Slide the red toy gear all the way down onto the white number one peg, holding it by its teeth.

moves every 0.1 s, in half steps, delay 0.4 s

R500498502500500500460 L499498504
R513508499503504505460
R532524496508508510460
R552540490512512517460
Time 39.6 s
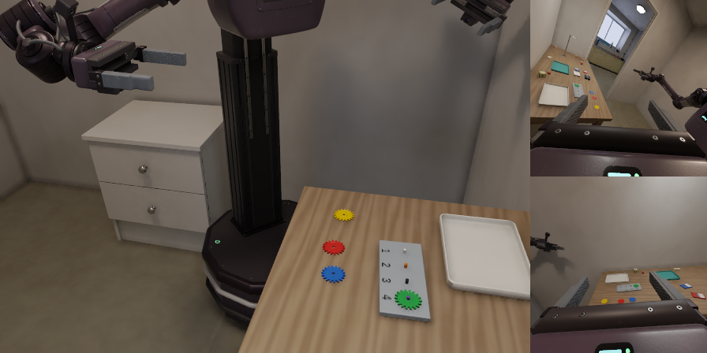C531 R461549415597507476476500403110e390556509 L600549491428507431435457563110e617545614

R567554486515518522464
R574560486516520525500
R574562486518520527500 L500500502
R574564486518522527500
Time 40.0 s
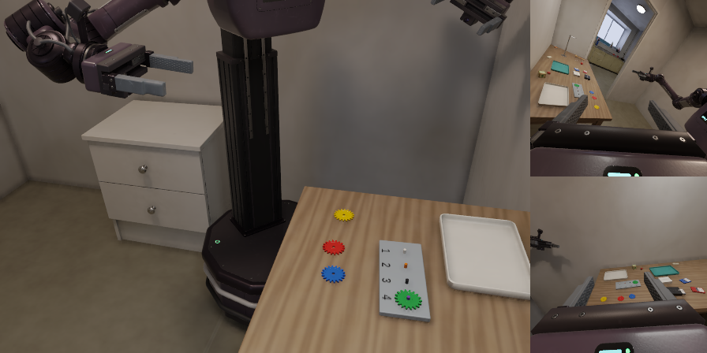C531 R466553413595513472472503404083e391557509 L600549491428507431435457563110e617545614

R574564486518522527500
R567560488516520525500
R558556490515518522500e524476436
R552556489515518522500e548518440 L499498504
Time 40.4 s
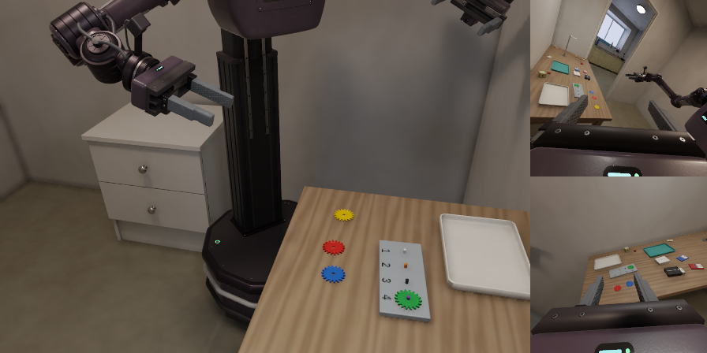C531 R483567409586535463457509410054e392556504 L600549491428507431435457563110e617545614

R557560488516520525500e575552439
R565566490518520525500e592558437
R566568490518520527500e602548439
R564568491516520527500e609538445
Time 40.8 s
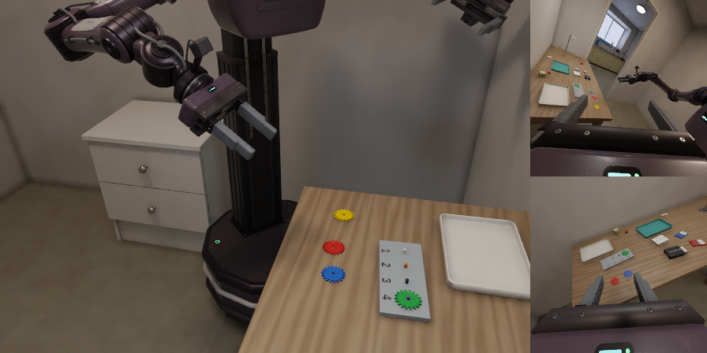C531 R497580406572555457443511419054e395550491 L600549491428507431435457563110e617545614

R562570493516520527500e613530452
R555572493518518527500 L497498503
R547566495517516523500
R536558497514516520500
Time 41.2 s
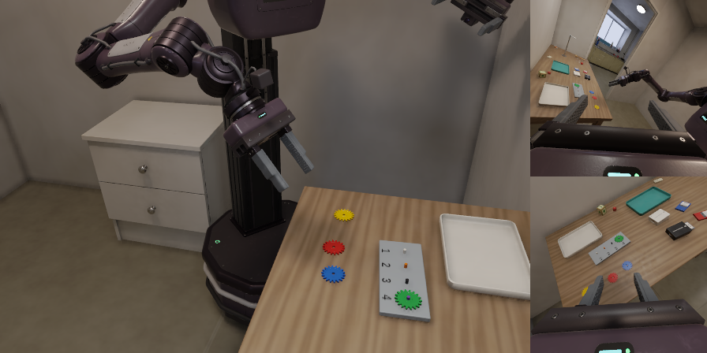C531 R511596402553573456429509430054e413561478 L600549491428507431435457563110e616545614

R525548500508514517500
R515534500506508510500
R506522500505506505500
R502512500503504505500
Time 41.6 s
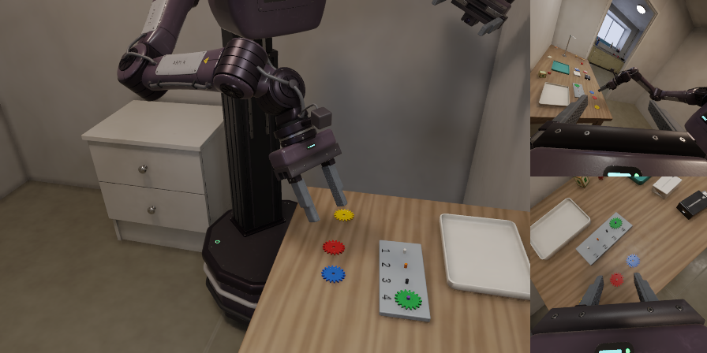C531 R523611400532587462419504441054e436565469 L600549491428507431435457563110e616545614

hold
hold
hold
hold
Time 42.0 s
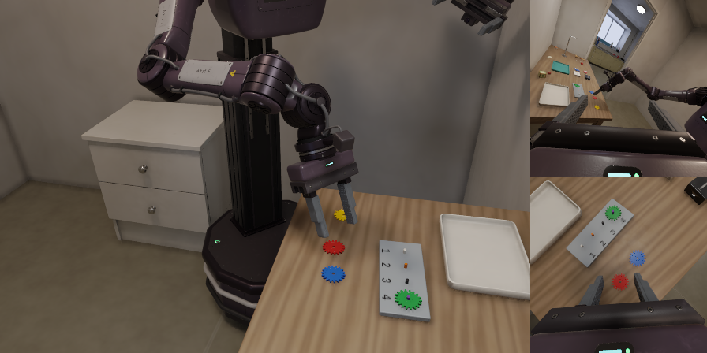C531 R527618400523590464416500446054e447566466 L600549491428507431435457563110e616545614

hold
R496498501
hold
R495498503
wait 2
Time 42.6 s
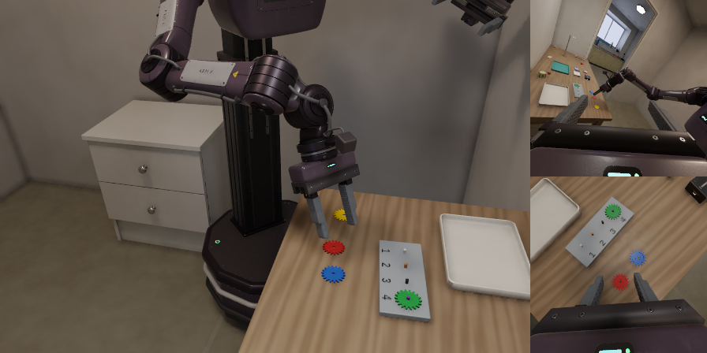C531 R527619400522591464416499447054e448565466 L600549491428507431435457563110e616545614

R496518501500506498500
R496538501500510498500
R494540500500510500500
R496528501500508500500
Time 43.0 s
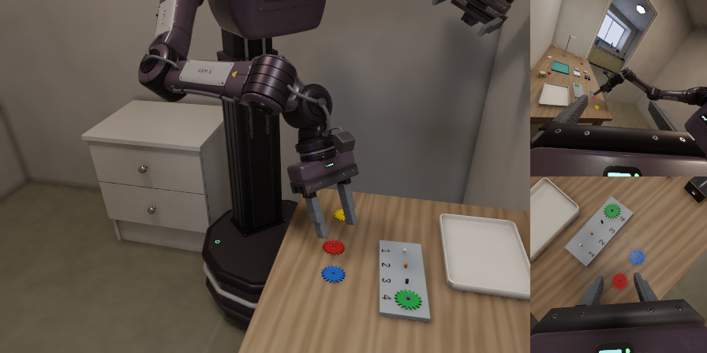C531 R526619400522591464415499447054e447566466 L600549491428507431435457563110e616545614

R498518501
R498512501
R498508501
R498506500
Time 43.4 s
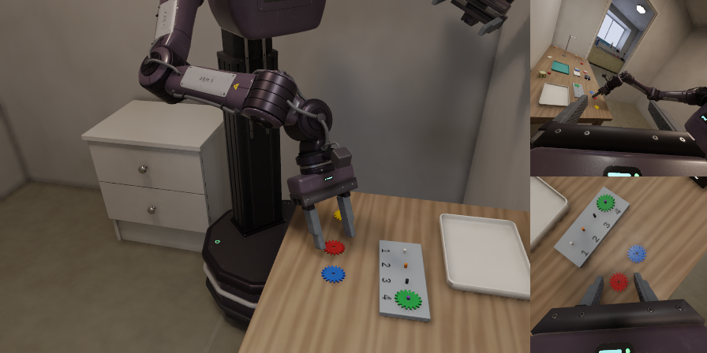C531 R526626400520591463412500452054e447567468 L600549491428507431435457563110e616545614

hold
hold
hold
R498502501500500500475
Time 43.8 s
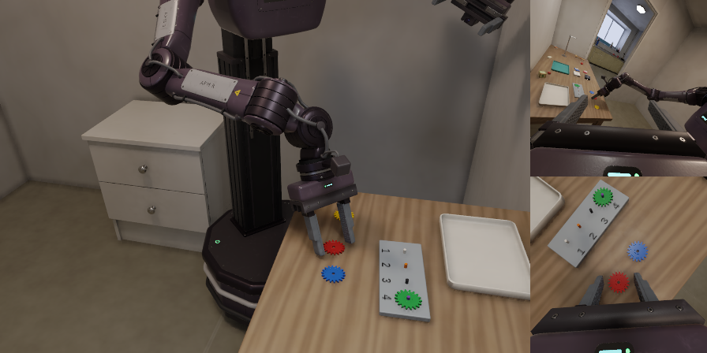C531 R526629400520591463412500453054e447568468 L600549491428507431435457563110e616545614

hold
hold
hold
hold
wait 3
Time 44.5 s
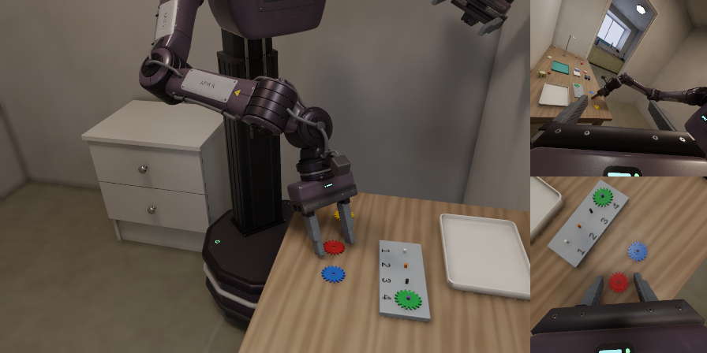C531 R526629400520591463412500453054e447568468 L600549491428507431435457563110e617545614

R498494501
R498482500
R506464500
R518452501
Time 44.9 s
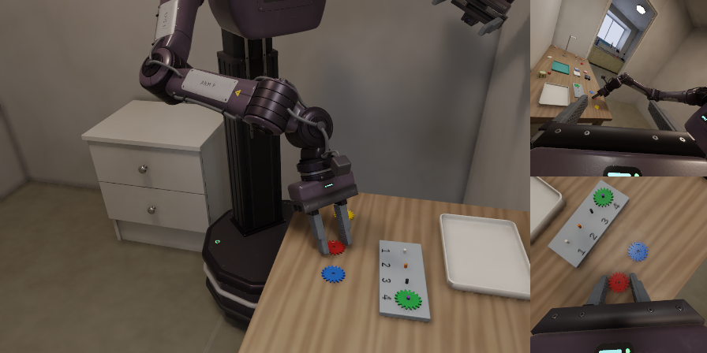C531 R526629400520591463412500453039e447568468 L600549491428507431435457563110e617545614

R538454497
R561468495e566486490
R569488495
R563502495
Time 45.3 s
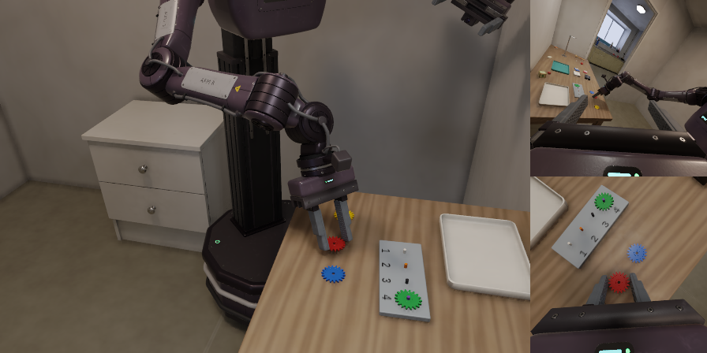C531 R526625400520591463412500453039e448567467 L600549491428507431435457563110e616545614

R549508496
R533510498
R521510499
R510508501
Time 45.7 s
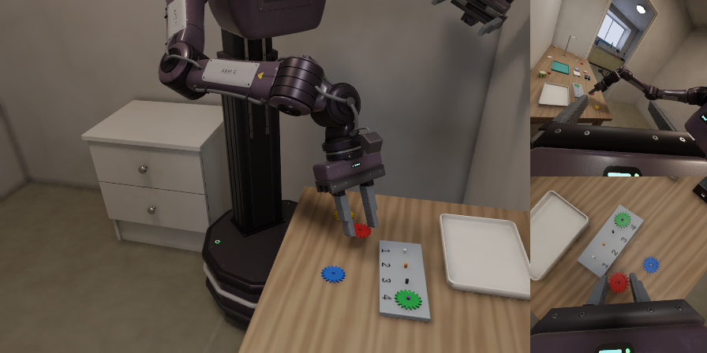C531 R539618399520591463412500453039e460564465 L600549491428507431435457563110e616545614

R504502501
hold
hold
hold
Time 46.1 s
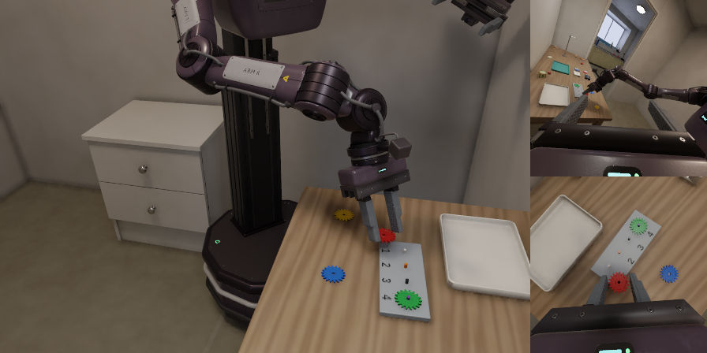C531 R547621398519591463412500453039e467562465 L600549491428507431435457563110e616545614

R508500492
R520504485
R525506484
R522506487
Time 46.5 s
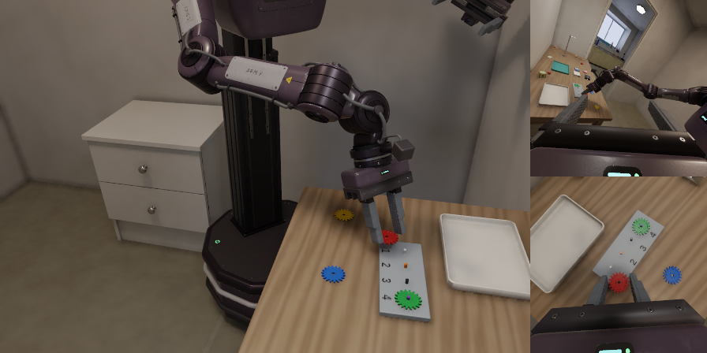C531 R548621397520591463412500453039e468562465 L600549491428507431435457563110e616545614

R515504489
R508502494
R503502497
hold
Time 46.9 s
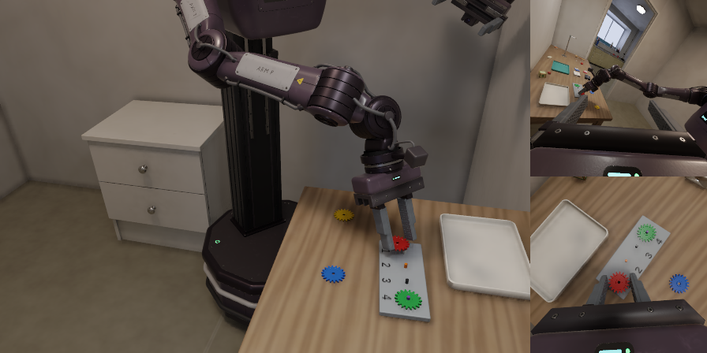C531 R553623394519591463412500453039e473559464 L600549491428507431435457563110e616545614

hold
R498498501
hold
hold
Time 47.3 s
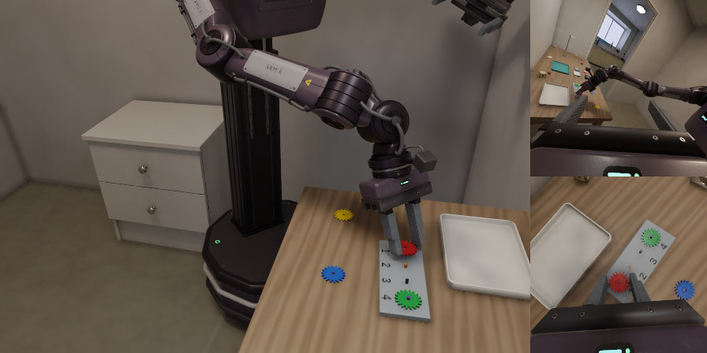C531 R555624392520591463412500453039e477557464 L600549491428507431435457563110e616545614

hold
hold
hold
R497498503
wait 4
R496500501
hold
R498502501
hold
R497500503
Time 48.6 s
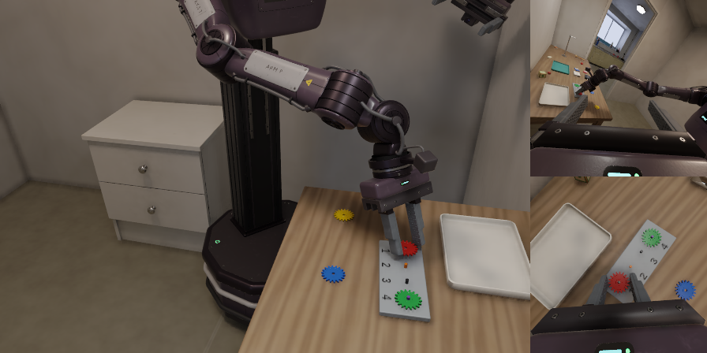C531 R555624393520591463412500453039e478557464 L600549491428507431435457563110e616545614

R497502503
hold
R498500501
hold
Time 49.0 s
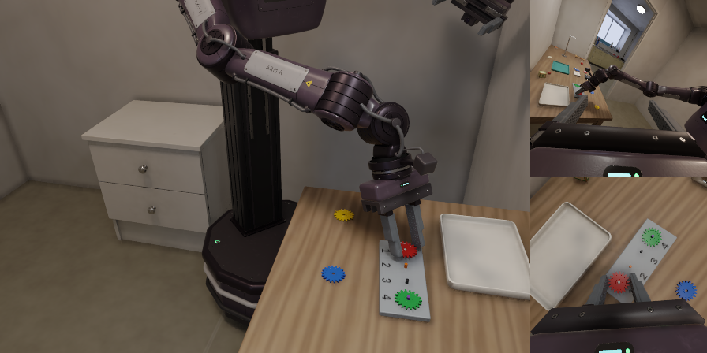C531 R555625392520591463412500453039e478557465 L600549491428507431435457563110e616545614

hold
R496500501
R496502501
hold
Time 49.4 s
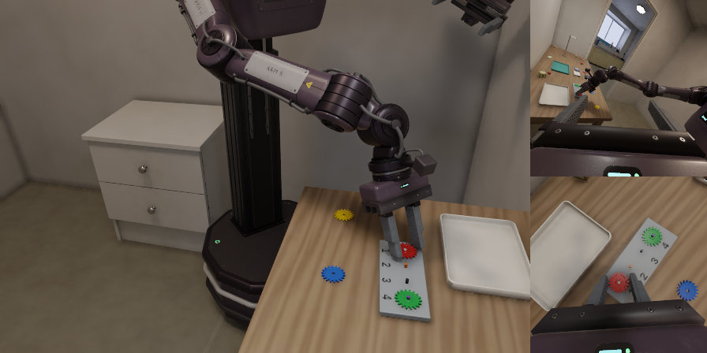C531 R555625393520591463412500453039e478557465 L600549491428507431435457563110e616545614

R497502503
hold
hold
hold
R498498501500500500510
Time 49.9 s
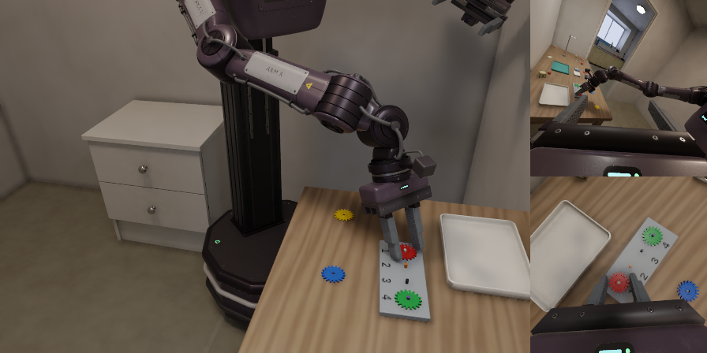C531 R555626392520591463412500453039e478557465 L600549491428507431435457563110e616545614

R498498501500500500508
hold
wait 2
R496486501
R495470505
